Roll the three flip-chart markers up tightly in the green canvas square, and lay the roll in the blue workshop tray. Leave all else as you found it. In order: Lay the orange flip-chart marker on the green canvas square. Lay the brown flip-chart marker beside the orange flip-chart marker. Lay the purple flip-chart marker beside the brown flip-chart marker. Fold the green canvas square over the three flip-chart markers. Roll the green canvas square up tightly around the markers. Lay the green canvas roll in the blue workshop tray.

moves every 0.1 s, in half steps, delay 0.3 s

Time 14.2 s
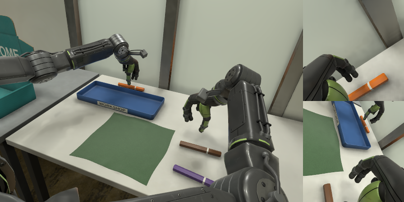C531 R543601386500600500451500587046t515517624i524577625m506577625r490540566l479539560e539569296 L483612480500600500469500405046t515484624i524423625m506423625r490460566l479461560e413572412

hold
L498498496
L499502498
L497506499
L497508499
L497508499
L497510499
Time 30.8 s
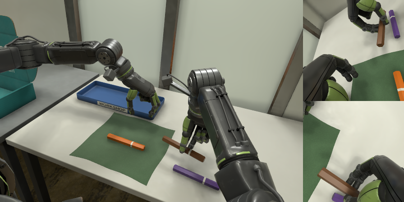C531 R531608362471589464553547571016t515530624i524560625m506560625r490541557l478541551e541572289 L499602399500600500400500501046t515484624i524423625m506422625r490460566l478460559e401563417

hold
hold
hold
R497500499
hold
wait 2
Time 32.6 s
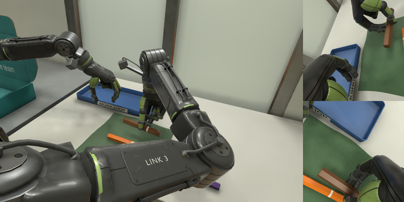C531 R499608389478586453537552577016t515530624i524560625m507560625r490543556l478541551e528572323 L461602419500600499403500477046t515484624i524423625m506422625r490460566l478460559e362563413

R504500498
hold
hold
hold
R506508517
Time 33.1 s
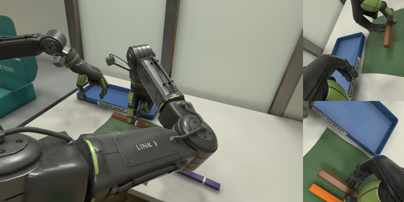C531 R492608394480585452532552579016t515530624i524560625m507560625r490543556l478541551e524572330 L452602422500600499404500472046t515484624i524423625m506422625r490460566l478460559e354563411

R514520533
R507514525
hold
R499498498499500498500
hold
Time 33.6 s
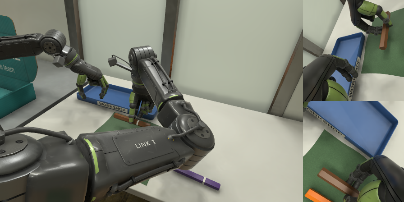C531 R493610398480585452532552579016t515530624i524560625m507560625r490543556l478541551e523572332 L452601422500600500404500472046t515484624i524423625m506422625r490460566l478460559e354563411

hold
hold
hold
hold
R500496500
hold
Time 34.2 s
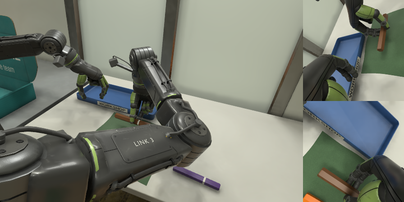C531 R493611399481585451532552579016t515530624i524560625m507560625r490543556l478541551e522572333 L452602422500600499404500472046t515484624i524423625m506422625r490460566l478460559e354563411

hold
hold
R495510480
R492522464501502502500
R492526460
R493524461
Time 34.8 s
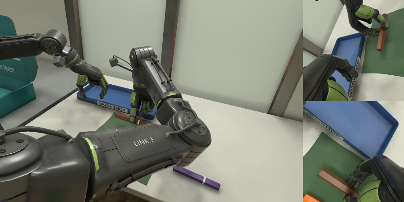C531 R493611399481585451532552579016t515530624i524560625m507560625r490543556l478541551e522572334 L452602422500600499404500472046t515484624i524423625m506422625r490460566l478460559e354563411

R493522470t502514496
R493520481
R496510491
R498502496
hold
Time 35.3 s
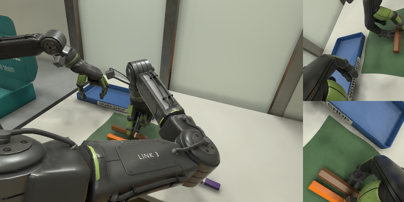C531 R491618390480585452533552579016t516530624i524560625m507560625r490543556l478541551e525577326 L452601422500600499404500472046t515484624i524423625m506422625r490460566l478460559e354563411

hold
R499496498t501507498i499497499m500497499
R500494500t499500500i500499500m500499500
Rt500498500i500502500m500502500
R500494500t500496500i500504500m500504500
Rt500491500i500512500m500513500r500499502l500499501
R498494496t500488500i500515500m500516500r500496504l501498505
